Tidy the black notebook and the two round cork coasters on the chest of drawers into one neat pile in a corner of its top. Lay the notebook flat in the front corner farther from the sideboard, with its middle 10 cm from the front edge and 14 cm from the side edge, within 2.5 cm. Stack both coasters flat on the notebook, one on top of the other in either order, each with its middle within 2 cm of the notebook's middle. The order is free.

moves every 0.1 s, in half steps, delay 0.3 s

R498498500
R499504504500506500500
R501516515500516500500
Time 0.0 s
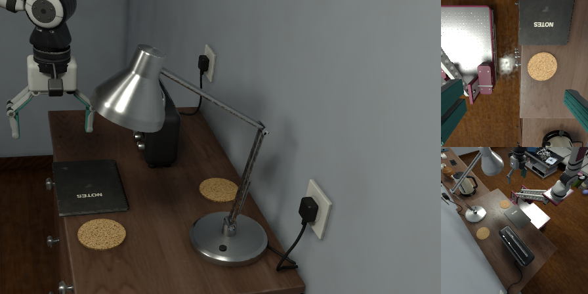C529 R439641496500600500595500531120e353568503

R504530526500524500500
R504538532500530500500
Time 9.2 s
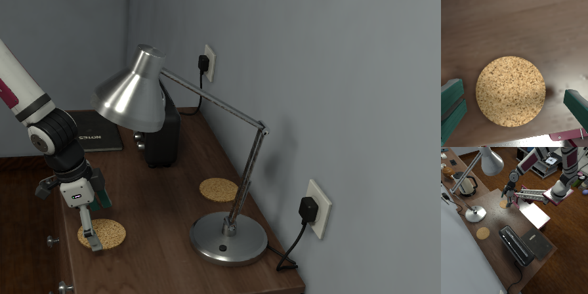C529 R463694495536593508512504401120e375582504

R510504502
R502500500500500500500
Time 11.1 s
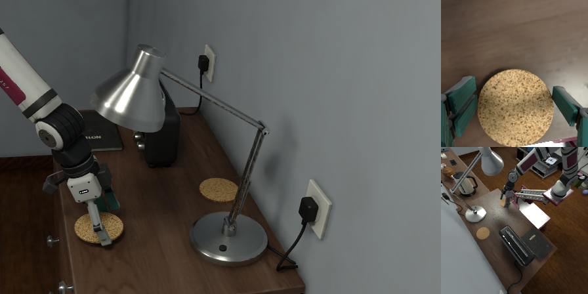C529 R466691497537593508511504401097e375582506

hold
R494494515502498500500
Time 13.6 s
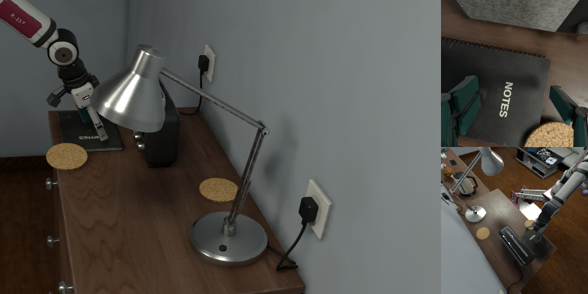C529 R444688590531593522548505413092e359581546

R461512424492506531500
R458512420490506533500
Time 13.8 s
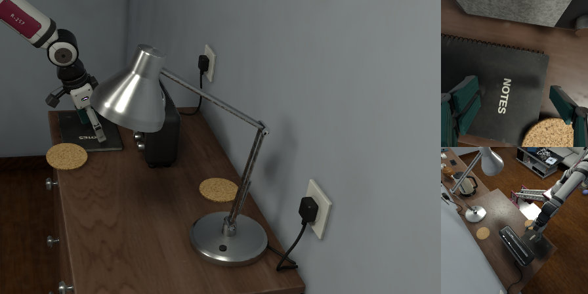C529 R442688588528594521547505412092e359581545

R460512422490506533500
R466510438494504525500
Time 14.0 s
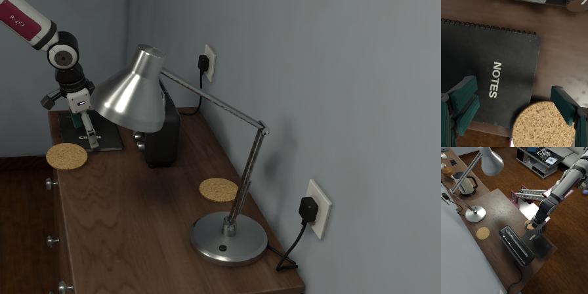C529 R438689581519597518545508411102e360580543

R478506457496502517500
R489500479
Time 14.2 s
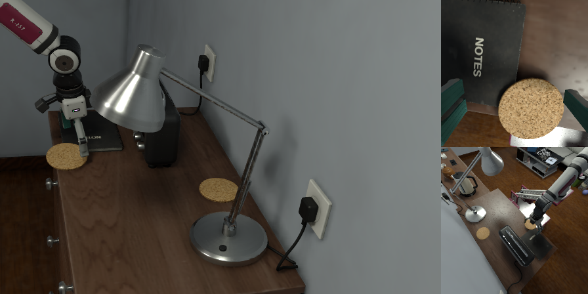C529 R434691573507599514542510410120e361580541

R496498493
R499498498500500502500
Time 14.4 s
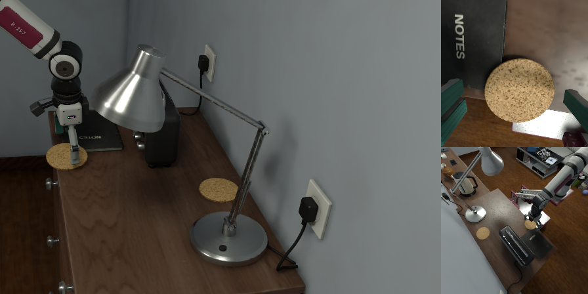C529 R430692567499599513540512409120e363580538

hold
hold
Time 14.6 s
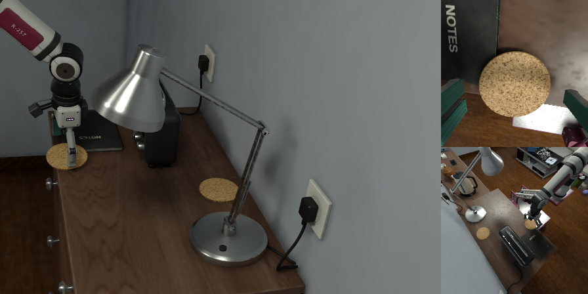C529 R430693565497599512540512409120e364580538

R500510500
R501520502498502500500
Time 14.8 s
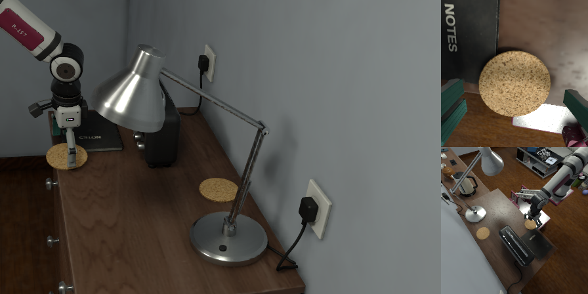C529 R430693565496599512539512409120e364580538

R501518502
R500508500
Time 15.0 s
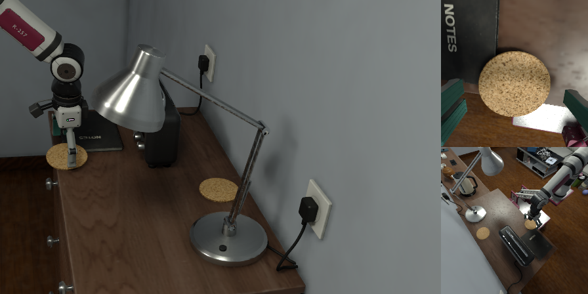C529 R430693565496599512540512409120e364581538

hold
hold
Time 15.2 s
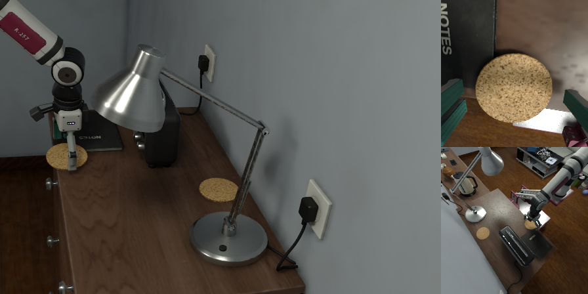C529 R430696566496599511539512409120e365582539

R500496500502500500474
hold
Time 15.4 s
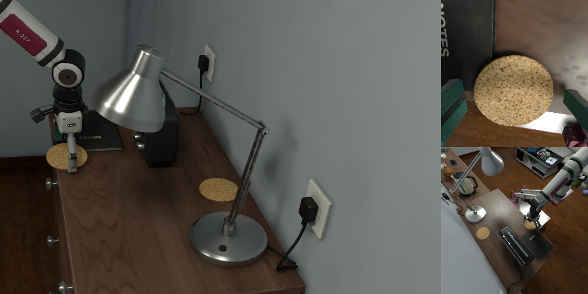C529 R430697566496599511539512409120e366582540

hold
hold
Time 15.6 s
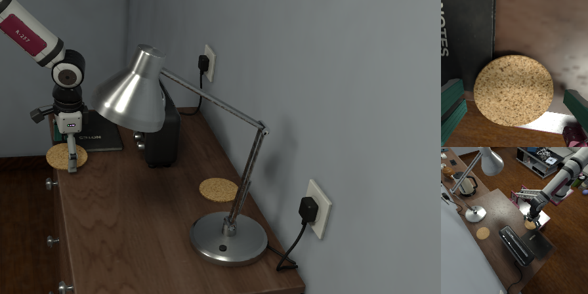C529 R430697566496599511539512409120e366582539

hold
hold
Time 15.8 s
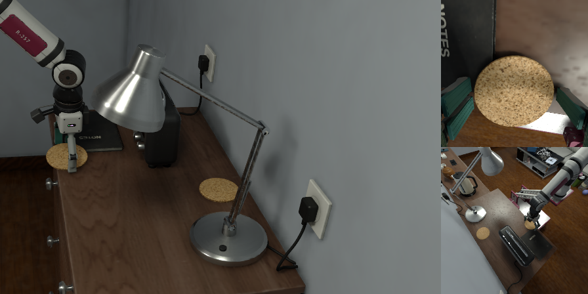C529 R430697566496599512539512409099e366583539

R499496498500500498493
R499484498
R498472500500500500504
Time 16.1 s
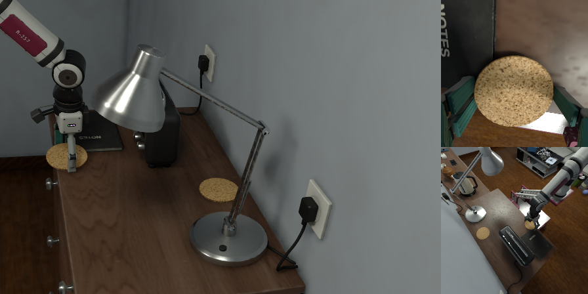C529 R430697566496599512539512409098e366583539

R498464500
R499462498
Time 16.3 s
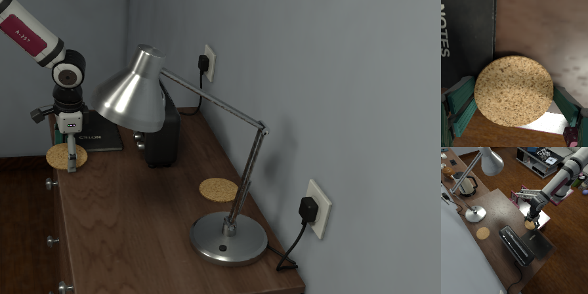C529 R430697566496599512539512409098e366582539

R499474498
R498490500
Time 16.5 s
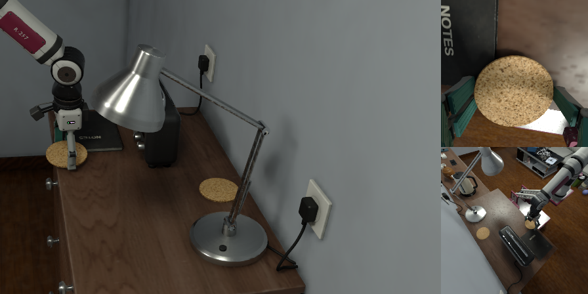C529 R430694566497599512539512409098e365581539

hold
hold
